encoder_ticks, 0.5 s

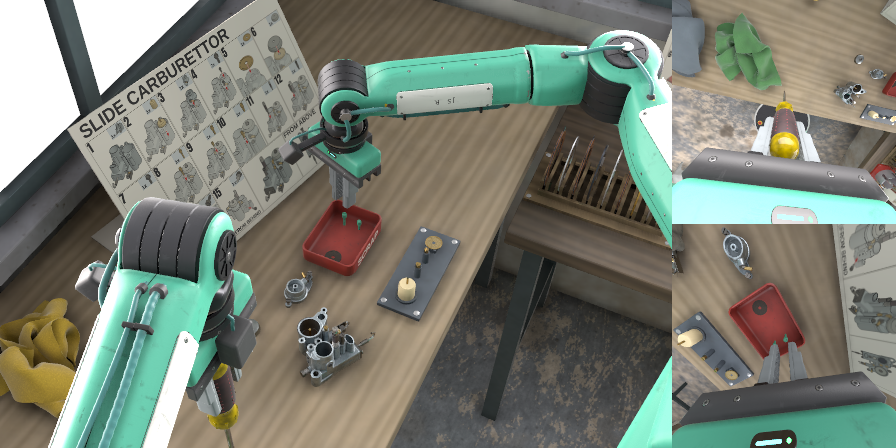R joints 101 41 -103 83 -81 85 -41, 679 -276 80, 0 0 -100, 99 -15 0, 14. L joints 124 42 -91 104 123 -105 81, 483 180 333, -5 -1 -100, 24 -97 0, 31. Torso joints 504. Base. Camera 139 433 1053, 40 -51 -76, -79 -61 -1
3195,2516,876,2987,1123,3016,1581,14,3460,2521,1018,3230,3453,851,2966,31,504,0,0,2048

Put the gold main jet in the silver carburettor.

3250,2603,880,3196,1133,3040,1702,14,3460,2521,1018,3230,3453,851,2965,0,505,0,0,2048
